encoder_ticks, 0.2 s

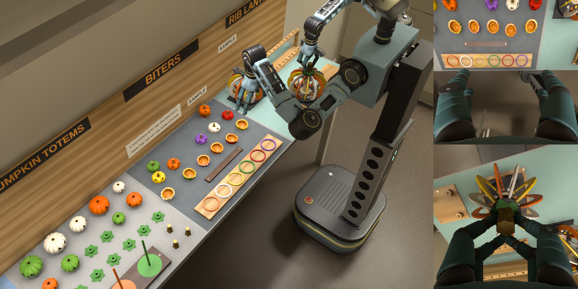R joints 103 28 -106 115 96 -76 7, 378 -47 185, 0 0 -100, 21 98 0, 21, tips 18 -18 130, 19 19 131, -19 4 126, -19 -7 127. L joints -61 83 88 112 98 -116 107, 338 458 339, 0 0 -100, 0 -100 0, 112, tips 19 66 131, 19 -66 131, -19 -66 131, -19 66 131. Torso joints 740. Base. Camera -385 1499 1514, 44 -50 -75, -76 -64 -2
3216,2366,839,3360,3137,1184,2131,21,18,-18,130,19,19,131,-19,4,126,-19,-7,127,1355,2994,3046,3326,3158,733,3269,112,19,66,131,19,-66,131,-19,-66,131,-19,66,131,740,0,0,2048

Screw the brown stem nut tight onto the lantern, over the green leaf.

3235,2388,822,3390,3141,1194,2573,6,19,1,122,19,-10,117,-19,-10,118,-19,7,119,1355,2993,3046,3327,3158,733,3268,112,19,66,131,19,-66,131,-19,-66,131,-19,66,131,740,0,0,2048
